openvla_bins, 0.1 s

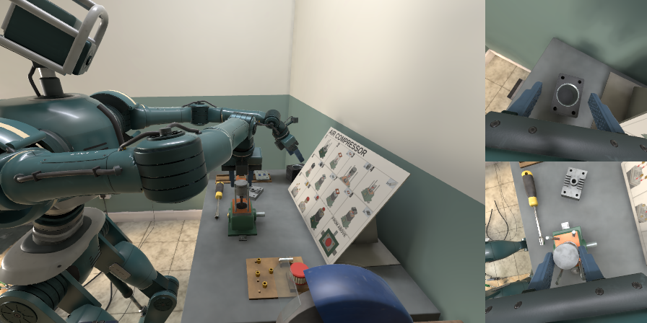R -5 63 745, -1 73 69, 100 -2 4, 41. L 233 -26 1068, 55 68 48, 32 37 -87, 78. Base. Camera 497, -1 -93 -38

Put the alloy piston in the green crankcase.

128 130 129 128 128 128 78 128 128 128 128 128 128 182 128 128 128
